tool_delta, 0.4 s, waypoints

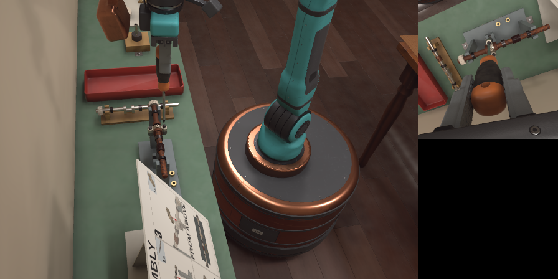R -48 500 635, 0 100 0, 5 0 -100, 31. Camera 1684, 6 75 66, 100 -8 0

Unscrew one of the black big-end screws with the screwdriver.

R500503501500500594469
